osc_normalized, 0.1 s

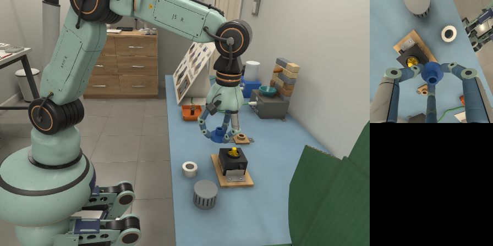R 420 -286 106, 0 0 -100, -20 98 0, 39, tips 0 -25 145, 24 15 146, -25 14 146. Base. Camera 148 -725 431, 31 81 -50, 94 -33 4

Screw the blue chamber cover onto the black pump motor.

[0.046, -0.073, 0.017, 0.001, 0.001, 0.007, 0.67, 0.000, 0.000, 0.000, 0.000, 0.000, 0.000, 0.000, 0.000, 0.000, 0.000, 0.000, 0.000]
